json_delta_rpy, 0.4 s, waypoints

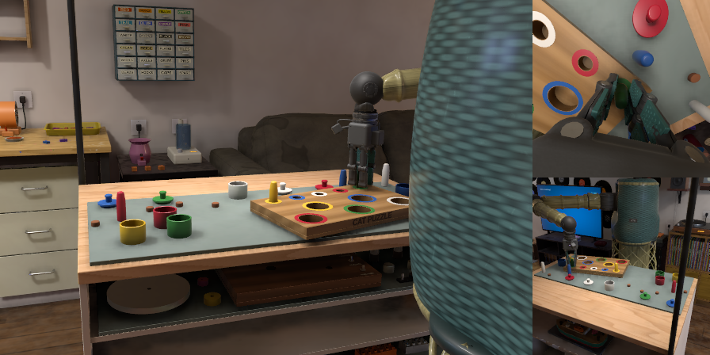R 627 -333 64, 0 0 -100, 28 -96 0, 22. Camera -240 675 380, 76 -61 -24, -62 -79 2

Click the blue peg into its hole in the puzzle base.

{"arm": {"position": {"x": -0.3, "y": -0.3, "z": 1.3}, "grip": 0.32}}
